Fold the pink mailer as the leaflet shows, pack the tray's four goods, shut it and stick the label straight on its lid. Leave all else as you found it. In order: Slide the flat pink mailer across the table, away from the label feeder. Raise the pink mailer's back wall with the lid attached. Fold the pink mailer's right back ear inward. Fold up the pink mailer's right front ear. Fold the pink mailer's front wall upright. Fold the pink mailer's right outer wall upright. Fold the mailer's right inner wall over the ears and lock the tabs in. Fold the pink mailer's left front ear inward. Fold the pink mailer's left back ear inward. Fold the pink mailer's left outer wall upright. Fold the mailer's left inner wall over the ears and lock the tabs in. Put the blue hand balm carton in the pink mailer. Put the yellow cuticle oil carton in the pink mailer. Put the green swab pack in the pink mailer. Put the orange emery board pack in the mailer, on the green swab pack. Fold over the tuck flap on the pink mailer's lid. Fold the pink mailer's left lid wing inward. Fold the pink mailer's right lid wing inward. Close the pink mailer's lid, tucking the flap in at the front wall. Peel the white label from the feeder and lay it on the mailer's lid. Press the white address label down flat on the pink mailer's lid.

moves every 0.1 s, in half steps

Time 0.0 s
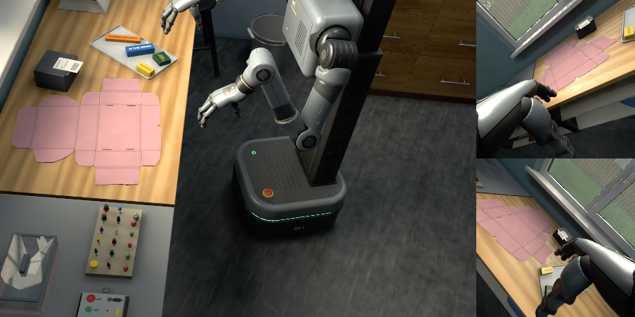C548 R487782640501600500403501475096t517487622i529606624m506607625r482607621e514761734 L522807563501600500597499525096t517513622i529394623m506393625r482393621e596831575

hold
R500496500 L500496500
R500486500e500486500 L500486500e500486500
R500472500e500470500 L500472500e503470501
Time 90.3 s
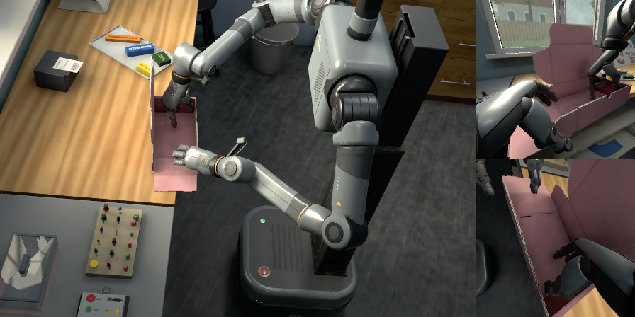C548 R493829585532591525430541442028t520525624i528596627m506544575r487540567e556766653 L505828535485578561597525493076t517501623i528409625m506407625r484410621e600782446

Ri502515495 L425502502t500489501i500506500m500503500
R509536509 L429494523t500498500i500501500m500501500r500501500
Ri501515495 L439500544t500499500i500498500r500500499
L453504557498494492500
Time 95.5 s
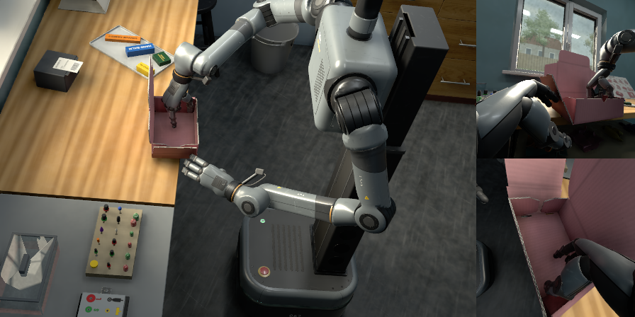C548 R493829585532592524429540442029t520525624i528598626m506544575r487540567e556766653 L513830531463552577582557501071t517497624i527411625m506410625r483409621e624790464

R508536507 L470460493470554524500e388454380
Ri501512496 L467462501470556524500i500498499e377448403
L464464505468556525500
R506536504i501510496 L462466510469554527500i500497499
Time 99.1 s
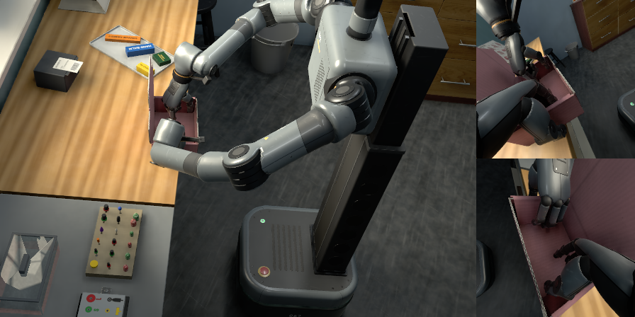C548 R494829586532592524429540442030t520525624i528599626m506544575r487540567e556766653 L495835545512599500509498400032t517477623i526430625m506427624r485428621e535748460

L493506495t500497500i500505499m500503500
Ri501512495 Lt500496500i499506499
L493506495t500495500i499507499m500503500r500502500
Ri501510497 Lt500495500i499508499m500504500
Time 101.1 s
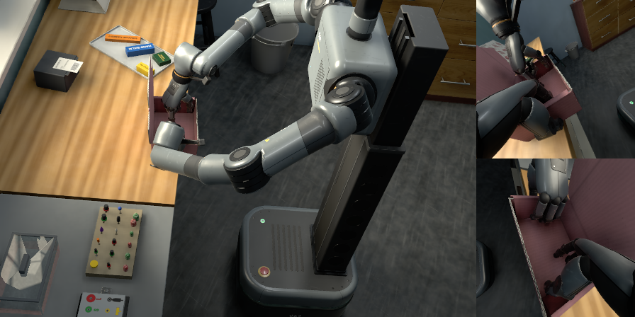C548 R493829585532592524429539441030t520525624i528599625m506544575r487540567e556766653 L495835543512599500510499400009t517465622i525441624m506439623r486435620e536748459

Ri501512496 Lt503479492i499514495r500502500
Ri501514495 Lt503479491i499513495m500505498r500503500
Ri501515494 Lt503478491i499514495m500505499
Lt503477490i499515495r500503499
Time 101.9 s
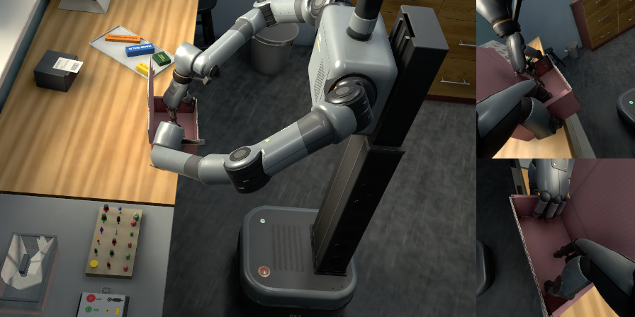C548 R494829586532592524429540442031t520525624i529601625m506544575r487540567e556766653 L495835543511599499509498400004t517463622i524444624m506443623r486441619e536748459

R504460503i501508497 Lt505471486i499517492m500506497r500501500
R496406488i501507497
R495368471508498494500i500504498
R502390504501502497500i500502499 L488502499500504500500
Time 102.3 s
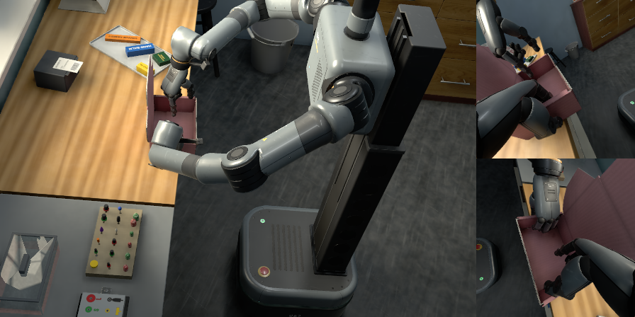C548 R494809583536589528431545443033t520525624i529605624m506544575r487540567e551761653 L494835543512599500509499400004t517463621i524443624m506442623r486441620e535747459

R504442570487512502500i500501500 L459500498500508500500i499518492m500508497r500503499
R506482618478520505500 L438500502500508500500
R506498627474522506500 L433500505500510500500
R508500622477522507500e600454564 L436502501500510500500
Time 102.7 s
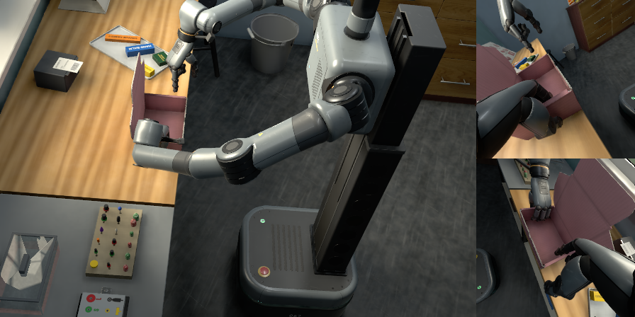C548 R495805607535593507422533448033t520525624i529606623m506544575r487540567e567754667 L481835543512599499502499400004t517463621i524443624m506442623r486441620e532751467

R508496614477522507500e593448552 L436504497498510501500
R506494582483516506500e565460532 L453504497
L479504497
R498502505 L495504498501500502500
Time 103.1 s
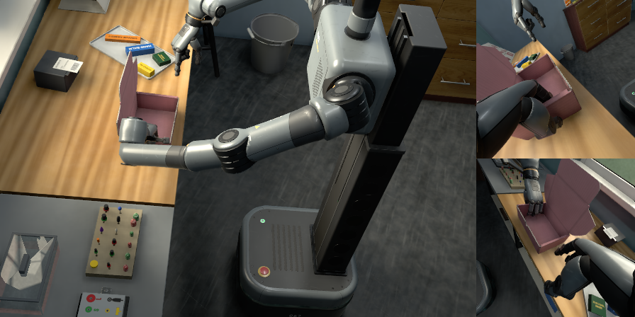C548 R496804620531595495416525452033t520525624i529606623m506544575r487540567e581746675 L473835543512599498498499400004t517463621i524443624m506442623r486441620e530753477

L498504496
R499500498
Lt505473488i499517492m500508496
R502502504 L500504500t502487495i499509497m500504498r500501500
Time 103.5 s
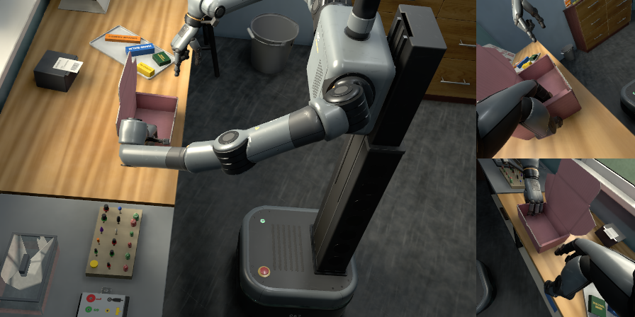C548 R496804620531595496416526452033t520525624i529606623m506544575r487540567e581746674 L473835543512599499498499400004t517463622i524443624m506442623r486441620e530753477

R501502502 L498502501t500501500i500499500m500500501r500499500
L496502500m500499500
L495504498497498499500t500501500i500498500m500498500r500498500
L496466504500502500500t500501500i500498500m500498500r500498500
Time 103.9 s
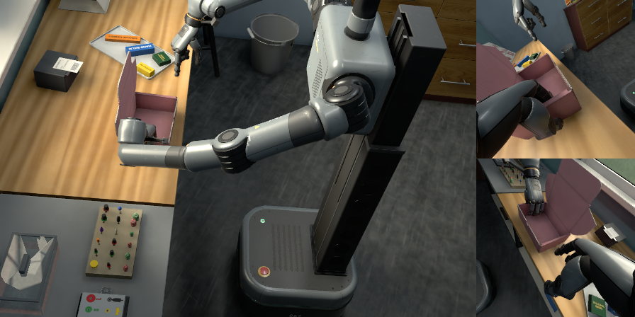C548 R496804620532595496416526452033t520525624i529606623m506544575r487540567e581746675 L472835543512599498498498400009t517465622i525441625m506440624r486439620e530753478

L497406513506510499500t500503500i500497500m500497500r500496500
L502392495498496501500t500510501i501489500m500491500r499491501
L508430462481470503500t500514501i501486500m500487500r499488501
L507468456480466501500m500490501
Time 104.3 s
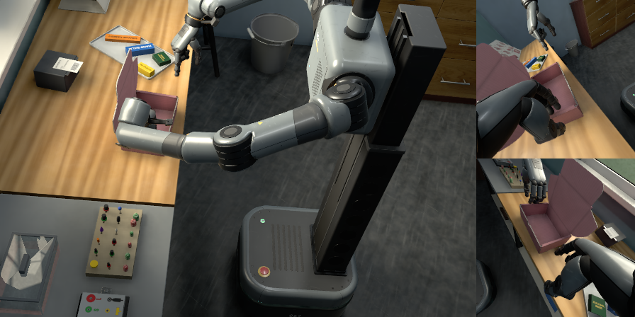C548 R496804620532595496416526452033t520525624i529606623m506544575r487540567e581746675 L472817539511599493509492401031t517476623i526429625m506429624r485428621e529740468

L503490479
L500500496t500503501m500498501
L500502500500500500500m500499500
L500500500
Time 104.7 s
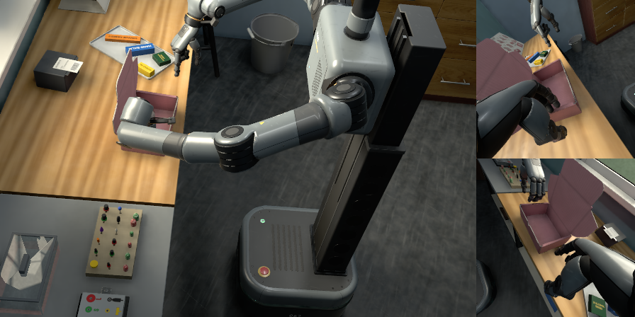C548 R496804620532595496416526452033t520525624i529606623m506544575r487540567e581746675 L472816537511599491513490401039t516481624i526426625m506426625r485426621e529737465

hold
L489504505500504500500
L473510514500512500500
L475520513
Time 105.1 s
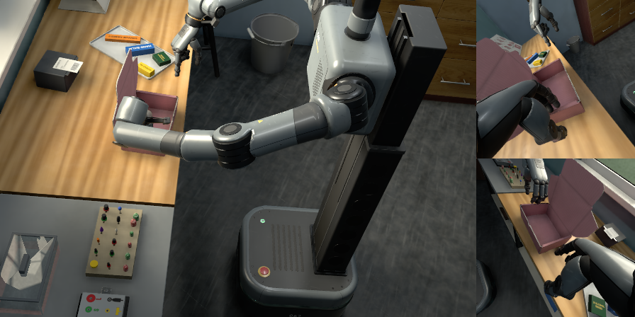C548 R496804620531595496416526452033t520525624i529606623m506544575r487540567e581746675 L469818539511599491508490401039t516481624i526426625m506426624r485426621e528739469

L493530504
L505534497
L505540493m500497502
L504544491m500495503r500498501
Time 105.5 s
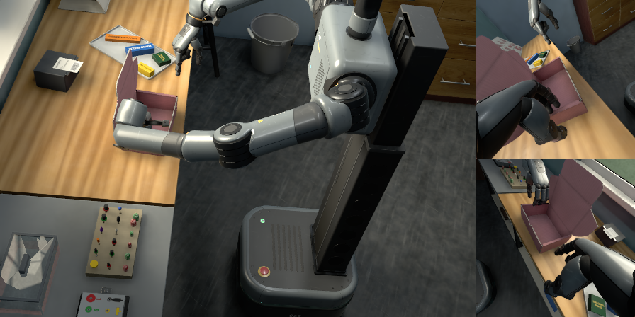C548 R497804620531595496416525452033t520525624i529606623m506544575r487540567e581746675 L468820540508599493508493401037t516481624i526426625m506431621r485429619e528742472

L504542491
Lm500492505r500495502
L504540489m500491505
Rt500495501i500498501 Lm500490506r499493503
R502510517496504511500t497476500i499485502e531470513 L503518487m500489506
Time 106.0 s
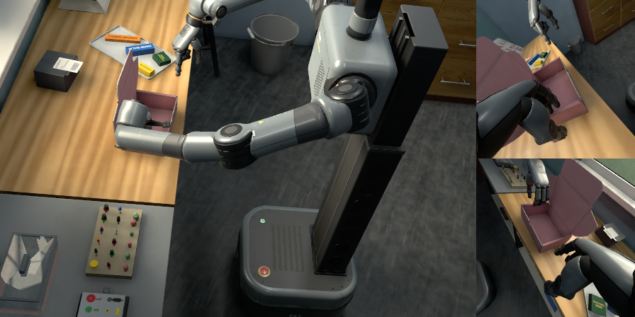C548 R497804620531595496416525452034t520524624i529606623m506544575r487540567e581746675 L468820540507600494508493401036t516481624i526426625m506431621r485429619e528742471

R515522544496508531500e572418527 L504482487m500488507r499492503
R528528560496510545500e584382525 L506450490495498494500m500488506r499494502
R527518540495504534500e554402509 L536430473504492496500r500501500e525466434
R517504512496500515500e515458499 L577430439515484499500m500504498r500503499
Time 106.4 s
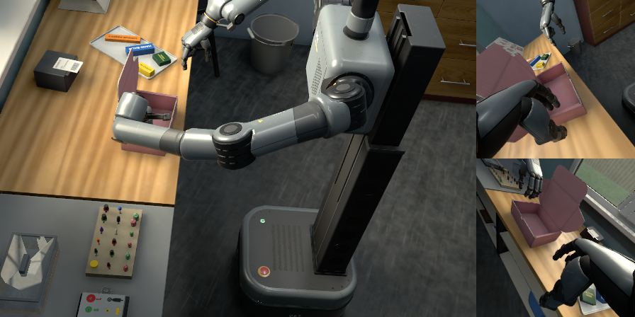C548 R500809630507599491410502457049t517502624i528591625m506544575r487540567e595726679 L471811537510599494510493401043t516481624i526426625m506417628r485421623e530736464

Re502490499 L589440410520480504500m500508497r500504499
R497498495 L578440398521478505500m500507497r500502499
L566448395523474506500
L558456392525472510500
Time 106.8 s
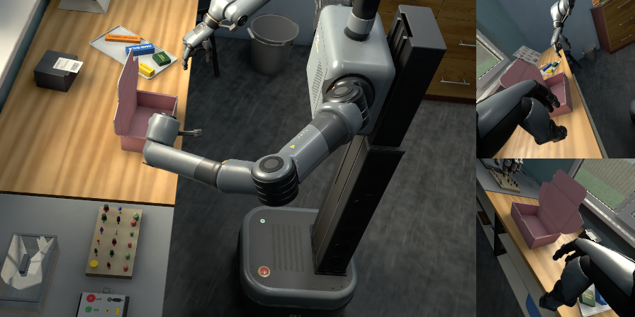C548 R500809629505599491410501457050t517501624i528591625m506544575r487540567e595725678 L488798517505599511527509404039t516481624i526426625m506425625r485425621e553729435

R502502504 L551468387523470515500
L543478384523470520500
L532488408521472519500
L519496444513478513500
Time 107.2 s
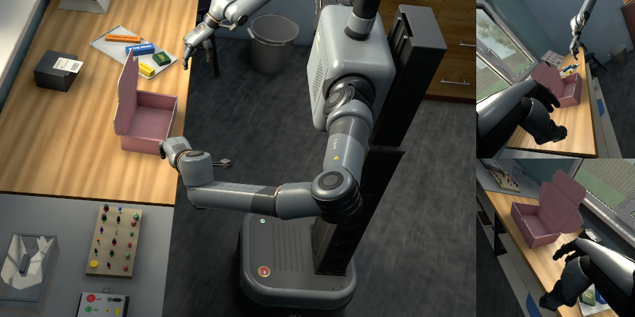C548 R501809630505599491410500457050t517501624i528591625m506544575r487540567e595725678 L497792495488595528544530416039t516481624i526426625m506425625r485425621e582722424

L509502469508482512500
L508500476507484514500
L511500477507484514500
L512500474508482512500
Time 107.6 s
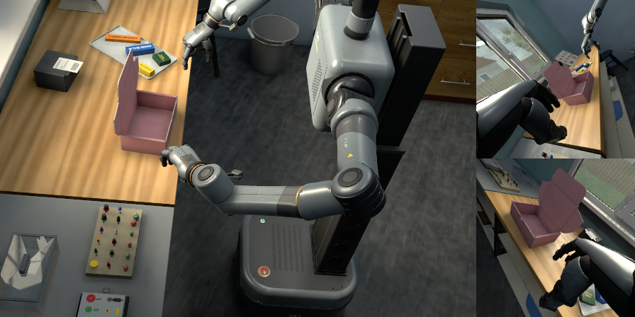C548 R500809630505599491410501457050t517501624i528591625m506544575r487540567e595725678 L498792490475591532551540424039t516481624i526426625m506426625r485425621e591717423

L512500474508482512500e521464507
L510506479508484512500e515462508
L502518495503482505500e515504499
L494530510500478500500
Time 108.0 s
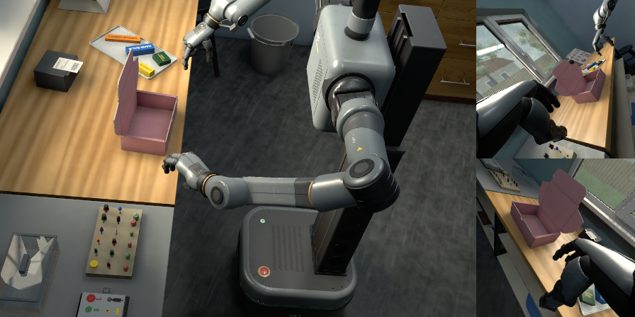C548 R501809630505599491410501457050t517501624i528591625m506544575r487540567e595725678 L499793486464588532557548434039t516481624i526426625m506426625r485425621e595712424

L492532511500478496500
L492532506500478496500
L490532507498476496500
L489536501497476490500
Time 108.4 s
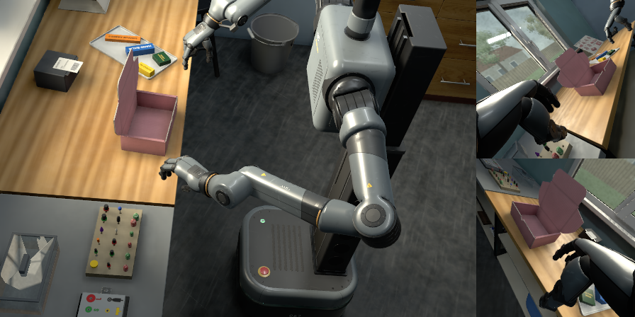C548 R501809630505599491410501457050t517501624i528591625m506544575r487540567e595725678 L497800488462589526569546444039t516481624i526426625m506426625r485425621e609747425

L486548476492476466500
L486556446485476443500e449506497
L508534418483480439500e453446477
L528510410485484447500e475418472
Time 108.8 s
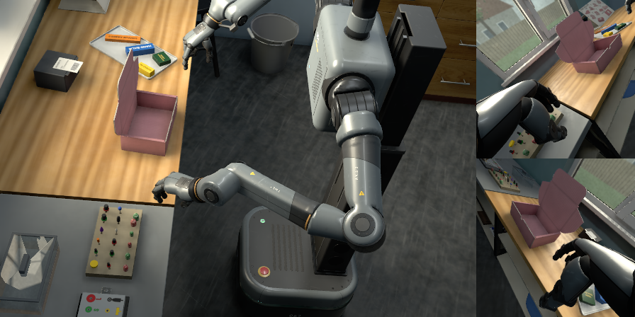C548 R500809630505599491410501457050t517501624i528591625m506544575r487540567e595725678 L497810477492599512588513455039t516481624i526426625m506426625r485425621e603751425

L525496443492492471500
L511496481497498490500
L502498499
hold
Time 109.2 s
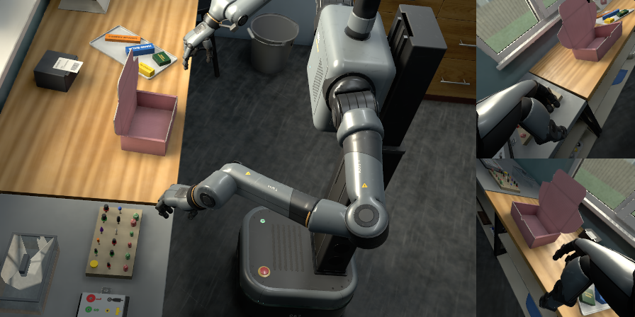C548 R501809630505599491410500457050t517501624i528591625m506544575r487540567e595725678 L501809470504600508591500458039t516481624i526426625m506426625r485425621e602744424

hold
hold
R502498499 L503498501
L506498499
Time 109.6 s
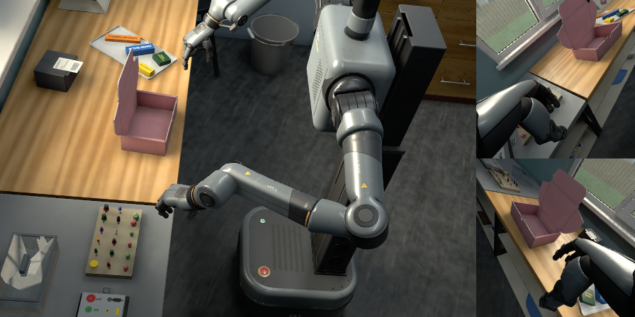C548 R501809630505599491410501457050t517501624i528591625m506544575r487540567e595725678 L500809470504600508591500458039t516481624i526426625m506426625r485425621e602743423

L505498497
hold
hold
hold
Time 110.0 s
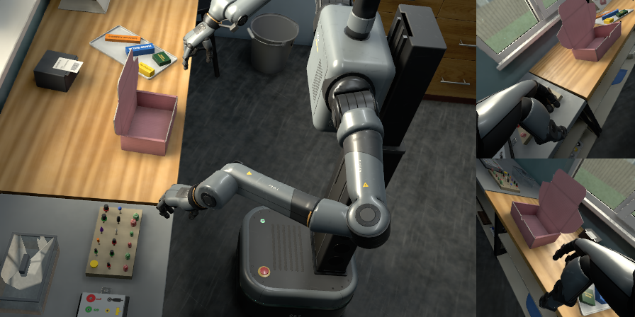C548 R501809630505599491410501457050t517501624i528591625m506544575r487540567e595725678 L501809469504600508591500458039t516481624i526426625m506426625r485425621e602743423

B503500499
B513500493
B527500484
B540499475
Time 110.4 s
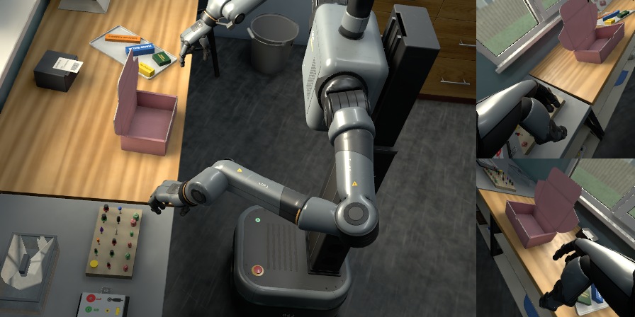C548 R496808633504599491409500459050t517501624i528591625m506544575r487540567e592725679 L492809472504600508590500455039t516481624i526426625m506426625r485425621e595743424

R492506502 L490504503 B551499469
R495504503 B557498467
B559498467
B555498469
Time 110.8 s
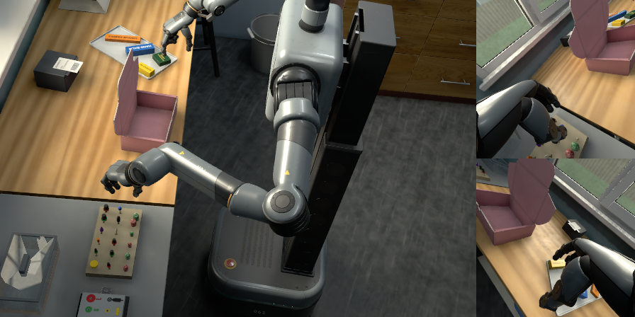C548 R479809646504599490405501469050t517501624i528591625m506544575r487540567e581725682 L459809487505600508584500447039t516481624i526426625m506426625r485425621e558743427

B549499474
B539499479
B525500486
hold
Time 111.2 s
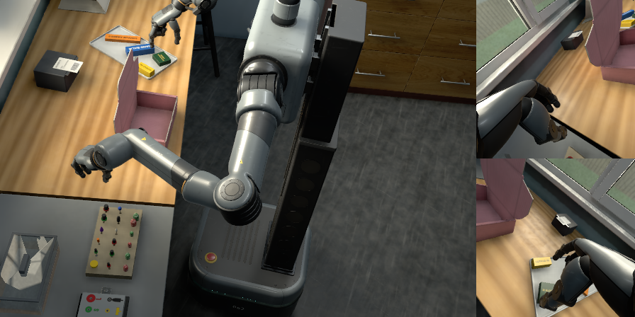C548 R470809655504599490403501474050t517501624i528591625m506544575r487540567e573725684 L440810497506600507581499442039t516481624i526426625m506426625r485425621e532743432

R507494496 L510496497
R507494496
hold
hold
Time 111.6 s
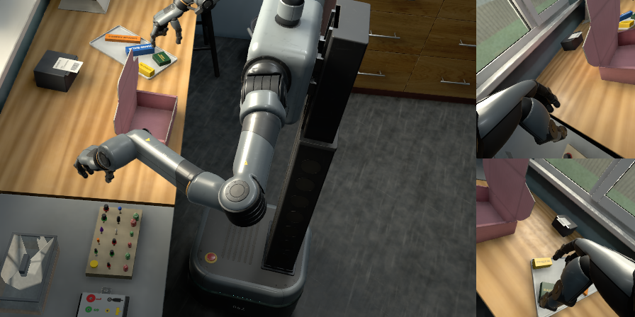C548 R471808654503599490403500474050t517501624i528591625m506544575r487540567e572725684 L442809496506600507581500442039t516481624i526426625m506426625r485425621e533743432

hold
hold
hold
hold
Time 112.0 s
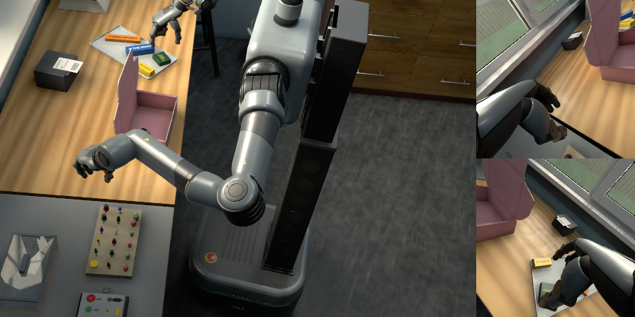C548 R471809654503599490403500474050t517501624i528591625m506544575r487540567e572725684 L442809496506600507581500442039t516481624i526426625m506426625r485425621e533743432

hold
R463508494506478504500t500502500i500499500
R429514489511454508500t500504500i500493500
R422510488511444512500t500504500i499491500
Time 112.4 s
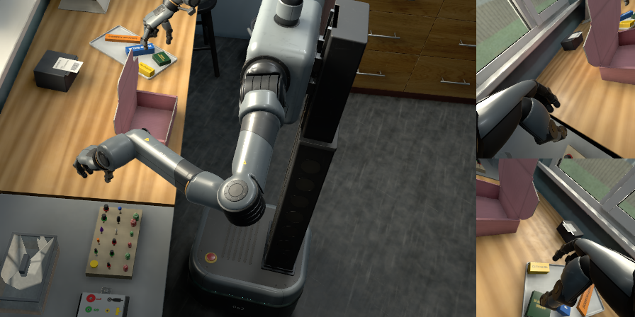C548 R461811652501600495411498454045t517504624i527587625m506544575r487540567e567735685 L442809496506600507581500442039t516481624i526426625m506426625r485425621e533743432

R436506497513440516500t500504500i500497500
R450502507513440521500t500504500i500497500
R462500517512440523500t500504500
R471500526510442524500
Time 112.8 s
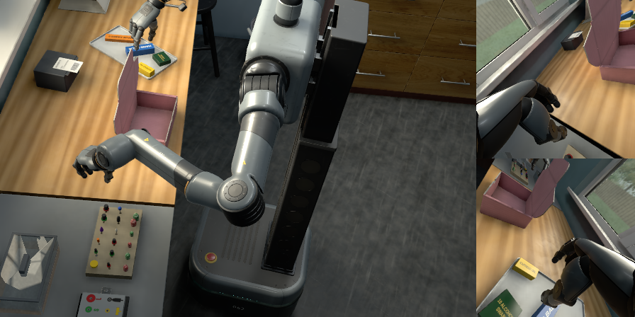C548 R450811655486599501441492420038t517508624i527583625m506544575r487540567e556746683 L442809496506600507581500442039t516481624i526426625m506426625r485425621e533743432

R478502531510444524500t500501500i500499500
R482500536512444523500t500509500i499490499m500500498r500500498
R483498538513444522500t500499500i500500499m500500499r500499500
R483496538513444522500t499500500i500502500r500500501
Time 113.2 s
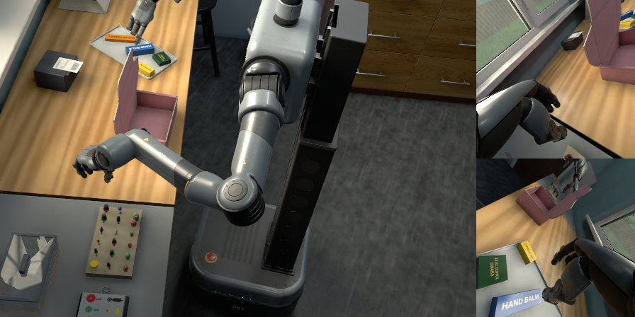C548 R445811662468595499481493402033t517512624i526579625m506544574r487540566e549752680 L442809496506600507581500442039t516481624i526426625m506426625r485425621e533743432

R483498538513444521500t500497500m500500501r500500501
R482502536512446519500i500502500
R484506530511452517500
R489506519508468512500
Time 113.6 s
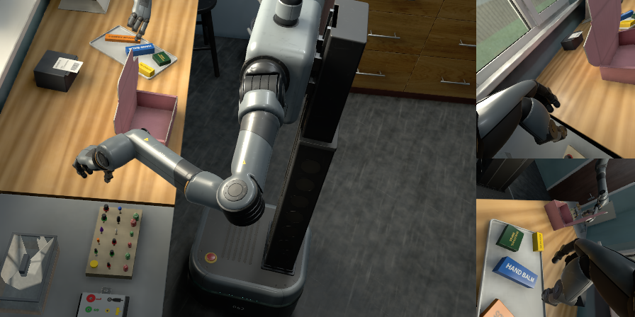C548 R441812669457590492519500402036t517510624i527582625m506544575r487540567e539754677 L442809496506600507581500442039t516481624i526426625m506426625r485425621e533743432

R494502510504486504500
R498498505503496501500
hold
R500500500
hold
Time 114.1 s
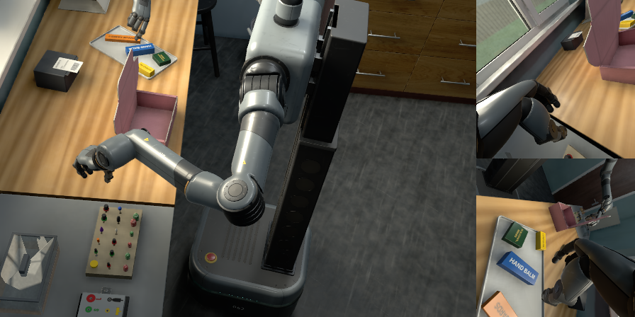C548 R441812670456590492522502403036t517510624i527582625m506544575r487540567e537754676 L442809496506600507581500442039t516481624i526426625m506426625r485425621e533743432

R500504500t500502500i500497500
R510526502t500504500i500495500
R519552502t500504500i500495500
R527564504t500503500i500495500
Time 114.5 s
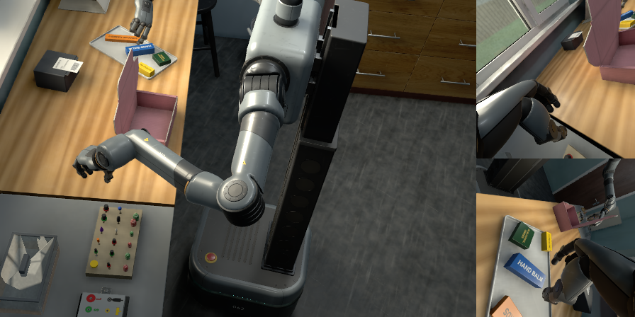C548 R444819670457590492522502403031t517514624i526577625m506544575r487540567e538756676 L442809496506600507581500442039t516481624i526426625m506426625r485425621e533743432

R525562505t500503500i500495500
R515564504t500503500i500495500
R502560499t500504500i500496500
R497538499t500504500i500496500e487508491
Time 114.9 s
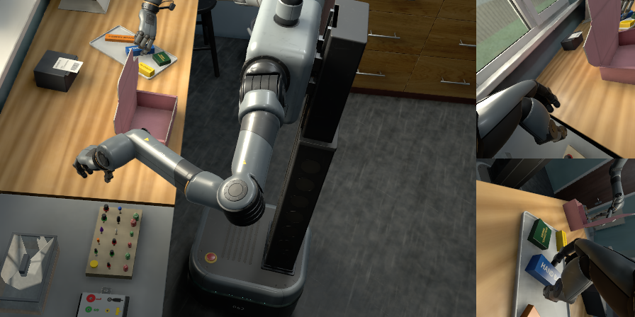C548 R446832670456590492522502403024t517517624i526572625m506544575r487540567e538761673 L442809496506600507581500442039t516481624i526426625m506426625r485425621e533743432

Rt500504500i500496500
Rt500505500i500496500
Rt500505500i500496500
Rt500505500i500496500
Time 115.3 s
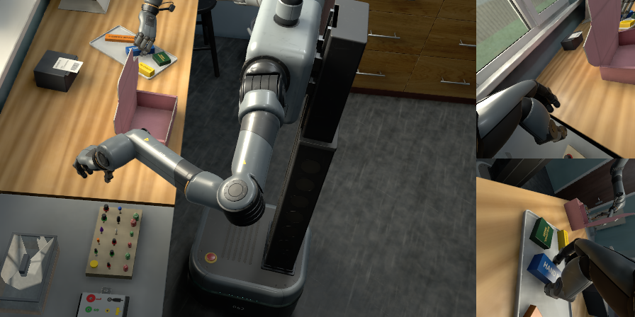C548 R446833671456590492522502403017t517522624i525568625m506544575r487540567e538761673 L442809496506600507581500442039t516481624i526426625m506426625r485425621e533743432

Rt500502499i500498499
Rt500504499i500496499m500500498r500500498
Rm500500497r500500497
R500492500t500505499m500500497r500500497
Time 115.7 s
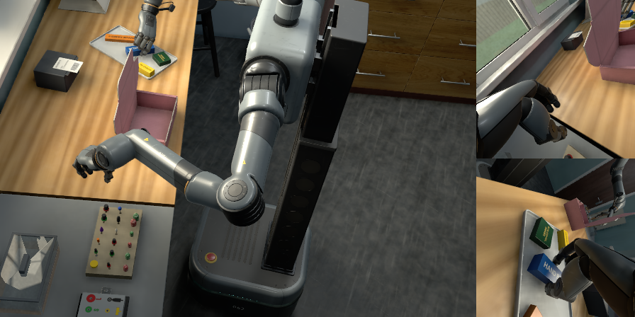C548 R446833671456590492522502403017t517522624i525567625m506544573r487540565e538761673 L442809496506600507581500442039t516481624i526426625m506426625r485425621e533743432

R500482500i500496499m500500497r500500497
R500462500
R500444500
R500420500t501504500m500500498r500501499
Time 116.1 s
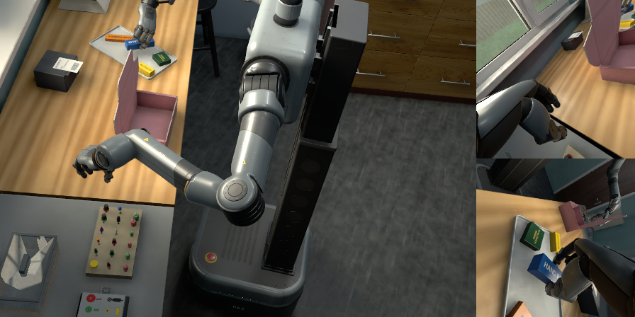C548 R446823671456590492522502402016t516523623i525567625m506544570r487540562e540758675 L442809496506600507581500442039t516481624i526426625m506426625r485425621e533743432

R502412499
R502440499
R500480500
hold
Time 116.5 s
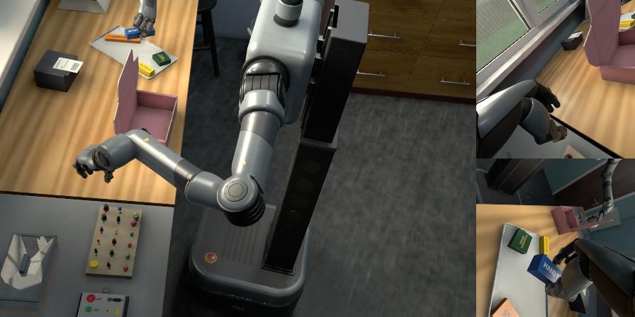C548 R446812671456590492522502402016t516523624i525567625m506544569r487541562e542754678 L442809496506600507581500442039t516481624i526426625m506426625r485425621e533743432

hold
hold
hold
R537502454501502502500e548490516
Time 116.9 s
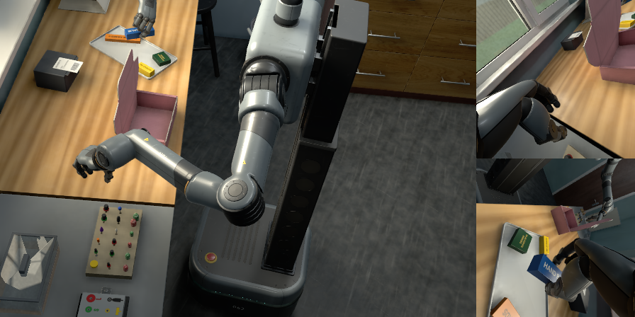C548 R446812670456590492522502402016t516523624i525567625m506544569r487541562e542754678 L442809496506600507581500442039t516481624i526426625m506426625r485425621e533743432

R573504409502504499500e591478526
R591492387503506496500e595466524
R585474385504506494500e573452519
R568448387507506483500
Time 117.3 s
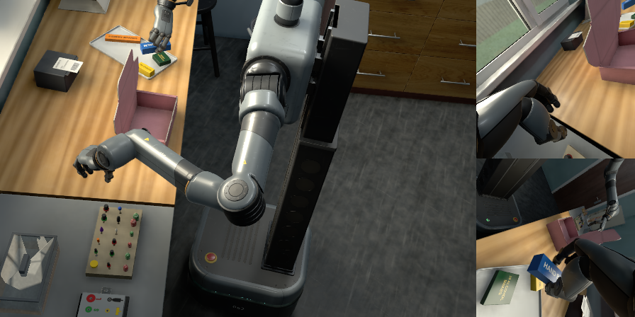C548 R465809646460592497518504402016t517523624i525567625m506544569r487541562e560747683 L442809496506600507581500442039t516481624i526426625m506426625r485425621e533743432

R551430387511504468500
R533436378512504458500
R519460369513506455500
R512488364510510466500
